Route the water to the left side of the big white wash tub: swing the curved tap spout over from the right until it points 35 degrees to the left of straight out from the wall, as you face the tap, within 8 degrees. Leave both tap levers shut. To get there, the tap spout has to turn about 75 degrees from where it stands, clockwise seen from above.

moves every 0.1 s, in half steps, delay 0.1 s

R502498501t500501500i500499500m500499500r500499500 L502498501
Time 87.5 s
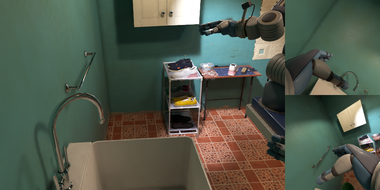C527 R552554478402522502502500600081t513490603i518589604m503590605r489590602e662509484 L565578350435494576574517565081t513510603i518411604m503411605r489410602e629517366

R494504500501498498500t500512501i500488501m500488500r500488500
R482512498502494494500t500512501i500486501
R459524496504488489500t500514500i500487500m500488500r500489500
R439536493505480485500t500505500i500499500m500496500r500494500
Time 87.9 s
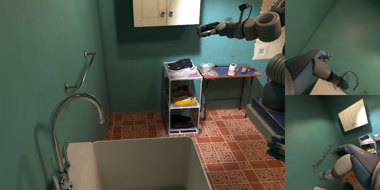C527 R549556477403525499498499600065t513501605i518576605m503579605r489579602e660509483 L565578350435494576574517565081t513510603i518411604m503411605r489410602e629517366

R424546492506478483500t500514500i500493500m500495500r500493500
R418548492507478481500t500504500i500496500m500495500
R414550491507478481500m500495500r500496500
R414548491506478483500t501510499i500495500m500496500
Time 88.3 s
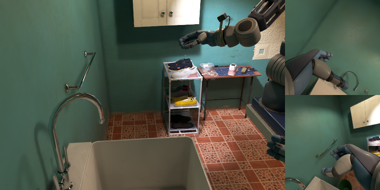C527 R532566475409538485482495598048t513511605i518570605m503572605r490571602e645506479 L565578350435494576574517565081t513510603i518411604m503411605r489410602e629517366

R415548493506478483500t500499500i500499500m500498500
R415548493506478483500i500501500
R413548493507480486500i500502500
R413548493507482486500
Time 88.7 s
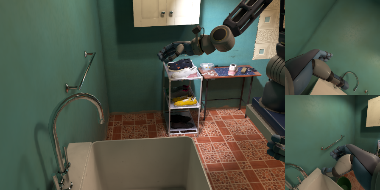C527 R512578472418550473465494594046t513511604i518569605m503570605r490570602e625506474 L565578350435494576574517565081t513510603i518411604m503411605r489410602e629517366

R413550493505482485500
R414548491505482485500
R415548489505482485500
R415550489505482487500
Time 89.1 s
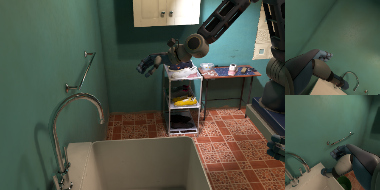C527 R493590470429561465452495588048t513509604i518569605m503570605r490570602e604511471 L564578350435494576574517565081t513510603i518411604m503411605r489410602e629517366

R416552487505482487500
R416552485505484487500
R419552482505484487500
R423552479505484487500
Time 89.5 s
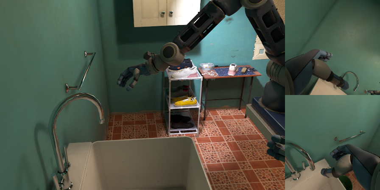C527 R474602466441569459441497580048t513509604i518569605m503570605r490570602e585521469 L565578350435494576574517565081t513510603i518411604m503411605r489410602e629517366

R432550478505486491500
R444544474505488493500
R461534480502494494500
R476522483501496498500
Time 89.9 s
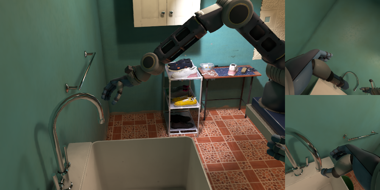C527 R460613461451575456433499574048t513509604i518569605m503570605r490570602e571534463 L564578350435494576574517565081t513510603i518411604m503411605r489410602e629517366

R488512492500498500500
hold
hold
hold
hold
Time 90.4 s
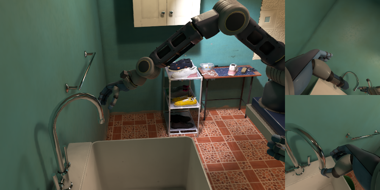C527 R457616459452575455432500573048t513509604i518569605m503570605r490570602e568539460 L565578350435494576574517565081t513510603i518411604m503411605r489410602e629517366

R504496501
R506496502
hold
R503496503
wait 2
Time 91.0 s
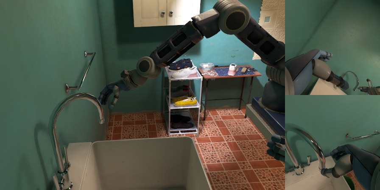C527 R458615459452575455432500573048t513509604i518569605m503570605r490570602e568538460 L565578350435494576574517565081t513510603i518411604m503411605r489410602e629517366

R496506494t500502500i500499500m500499500r500499500
R488514485t500507500i500496500m500498500r500494500
R482522479t500511500i500489500m500489500r500490500
R480526478t500512500i500488500m500488500r500488500
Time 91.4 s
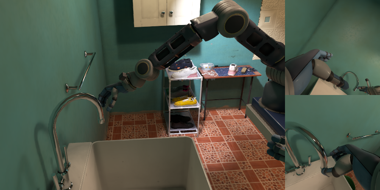C527 R456618457452575455432500573042t513513605i518567605m503568605r490566602e567540458 L565578350435494576574517565081t513510603i518411604m503411605r489410602e629517366

R483524481t500511500i500487500m500487500r500487500
R488516485t500510500i500489500m500488500r500489500
R493510489t500500499i500498499m500500499r500496500
R496506492t501506497i500498498m500500498
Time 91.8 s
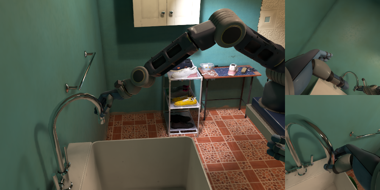C527 R452622454452575456432500573017t513524605i518552606m503555607r490552603e564547453 L565578350435494576574517565081t513510603i518411604m503411605r489410602e629517366

Rt501510496i500497498m500499498
Rr500499499
Rt500510498i500495499m500495499r500496499
Rt500506499i500498500r500497499
R504498501t500507499
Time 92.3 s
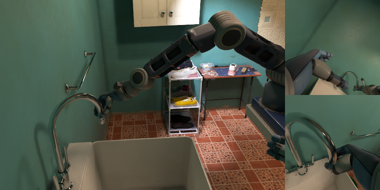C527 R451623453452575456432500573012t513527603i518549604m503555605r489553602e563548452 L565578350435494576574517565081t513510603i518411604m503411605r489410602e629517366

R509498493500502500500t500509497i499498499r501497499
R517498483501504498500t500511497i499497499m500495499
R527498465501506498500t500512496i500496499
R535500451501508498500m501494498
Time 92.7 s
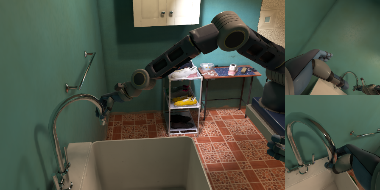C527 R454623450451576457433500575011t514528604i517548604m503555605r489552602e565548448 L565578350435494576574517565081t513510603i518411604m503411605r489410602e629517366

R537500439501510498500i500496499m501493498
R536500430500512500500t498508497i500497499
R529498423500512500500t497510497
R523496423500512500500t497512496i500496499m500493498
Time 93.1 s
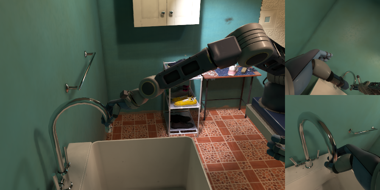C527 R461623436449577461440500580009t516529603i518547604m504554605r490552602e574554426 L564578350435494576574517565081t513510603i518411604m503411605r489410602e629517366

R516496421499512502500
R508496418497510501500t496510496m500492497
R502496418497510501500
R495496420497512503500t495509496r501496499
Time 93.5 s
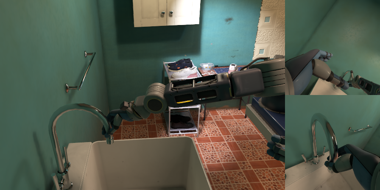C527 R462623419445576465447500584007t516531603i518546604m504554606r489553602e583572407 L564578350435494576574517565081t513510603i518411604m503411605r489410602e629517366

R487496423497512503500
R482498426497510503500
R479498435497508503500
R477498445497506501500
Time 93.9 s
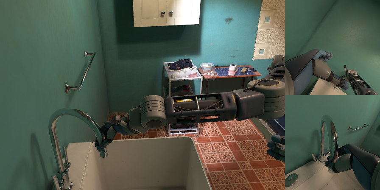C527 R458623403441575470454500589006t516531603i518546604m504554606r490553602e581587405 L565578350435494576574517565081t513510603i518411604m503411605r489410602e629517366

R482498462497504501500t494508497
R490498475497502501500
hold
hold
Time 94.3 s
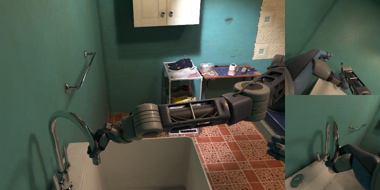C527 R455623396439574472458499591006t516532603i518546604m504554606r490554602e573592412 L565578350435494576574517565081t513510603i518411604m503411605r489410602e629517366

R503498497498500499500t493507497m500491496 L504498501
hold
hold
R504498501500500500500
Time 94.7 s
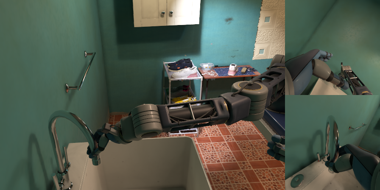C527 R454623396439575473458500591006t515532603i518546604m503554605r490554602e572592412 L565578350435494576574517565081t513510603i518411604m503411605r489410602e629517366

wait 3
Rt494506497i500499499m501493497
Rt497502499i500499500m500497499r500498499
Rt500499500i500501500m500501500r500501500
Rt500497500i500503500m500503500r500503500
Rt500495500i500504500m500504500r500504500
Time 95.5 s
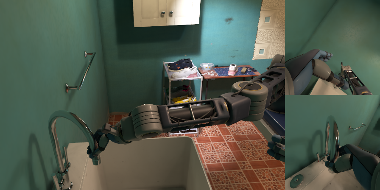C527 R455623396439575473459499591008t515531603i518546604m503555606r489555602e572592412 L565578350435494576574517565081t513510603i518411604m503411605r489410602e629517366

Rt499490501i500512501m500507499r500507500
Rt499490501i500514501m500506499r500507499
Ri500510501m500503500r500503500
Rt499496500i500503500m500499500r500499500
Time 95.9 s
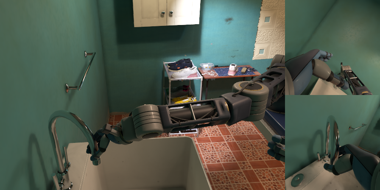C527 R455623395439575473458499591026t514522604i518558605m503563605r489563602e573592412 L565578350435494576574517565081t513510603i518411604m503411605r489410602e629517366

hold
Rt499495501i500503500m500502500r500502500
R507492505500498500500t499483500i500515500m500515500r500515500
R517486506t500480500i500519500m500518500r500517500
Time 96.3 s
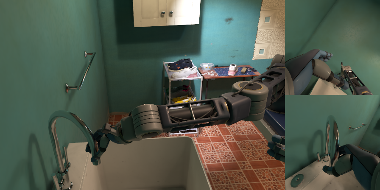C527 R455623396440575473458499591035t513516604i518563605m503564605r489564602e573592412 L565578350435494576574517565081t513510603i518411604m503411605r489410602e629517366

R534474512500496500500t500485500r500514500
R548464521501494498500
R560458528501492498500
R568456530501492496500
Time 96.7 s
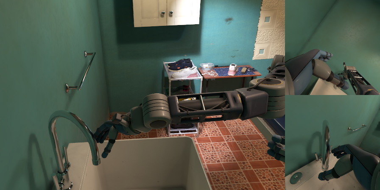C527 R462617399441575470455500589070t512498605i518581605m503580605r489581603e582586405 L565578350435494576574517565081t513510603i518411604m503411605r489410602e629517366

R573456532501492496500
R573458534501492496500e568432482
R567460532503492497500
R559464530503492497500
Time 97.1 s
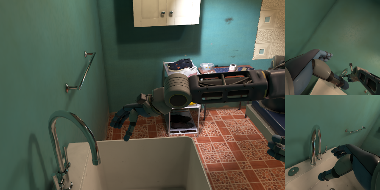C527 R478608405445577467449500586070t512498605i518581605m503580605r489581603e598571398 L565578350435494576574517565081t513510603i518411604m503411605r489410602e629517366

R547472523501494496500
R531480515
R516488508501500498500
hold
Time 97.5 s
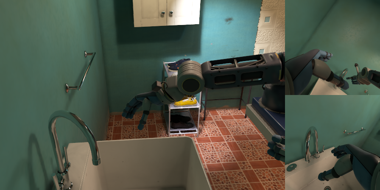C527 R486603409448578466445500584070t512498605i518581605m503580605r489581603e607560399 L565578350435494576574517565081t513510603i518411604m503411605r489410602e629517366

R503498503
hold
hold
hold
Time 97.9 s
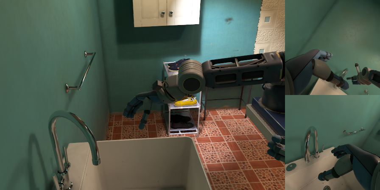C527 R487603410448579466446500584070t512498605i518581605m503580605r489581603e608559399 L565578350435494576574517565081t513510603i518411604m503411605r489410602e629517366

hold
hold
hold
hold
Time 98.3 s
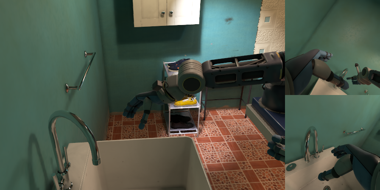C527 R487603410448579466446500584070t512498605i518581605m503580605r489581603e607559399 L565578350435494576574517565081t513510603i518411604m503411605r489410602e629517366

done
